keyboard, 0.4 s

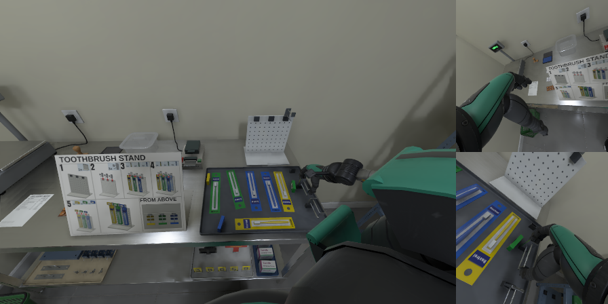R 341 530 433, -1 100 3, -4 -3 100, 64, tips 15 6 124, 24 85 125, 6 85 125, -10 40 62, -21 39 56. L -487 118 153, 0 100 0, 52 0 -85, 96, tips 15 12 123, 21 -106 124, 4 -106 125, -13 -107 122, -28 -104 102. Base. Head -31 39. Camera 603, 0 63 78, 100 0 0

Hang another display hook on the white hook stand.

R> r42 x15 thumb 0 1 0 ring 0 1 -2 little -1 0 -1
